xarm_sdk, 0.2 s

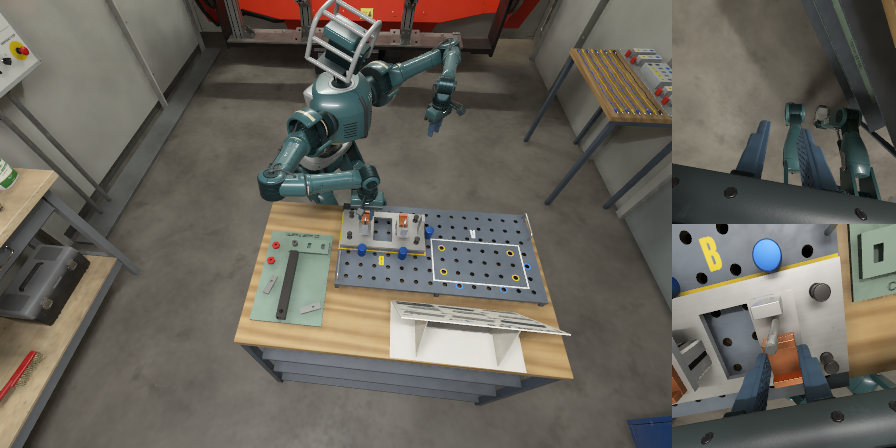R 382 -269 955, 0 0 -100, -81 -59 0, 29. L 349 214 1028, 0 0 -100, -14 -99 0, 30. Base. Camera 792 -849 1915, -40 41 -82, 74 67 -3
right.set_servo_cartesian([382.0, -269.3, 955.2, 179.9, 0.1, -54.0])
right.set_gripper_position(227)
left.set_servo_cartesian([349.2, 214.4, 1028.3, -179.9, -0.1, -7.8])
left.set_gripper_position(229)
base.move(0.0, 0.0, 0.0)

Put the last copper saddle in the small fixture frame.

right.set_servo_cartesian([382.0, -269.3, 950.2, 180.0, 0.1, -54.0])
right.set_gripper_position(0)
left.set_servo_cartesian([349.3, 214.7, 1028.3, -180.0, -0.1, -7.8])
base.move(0.0, 0.2, 0.0)
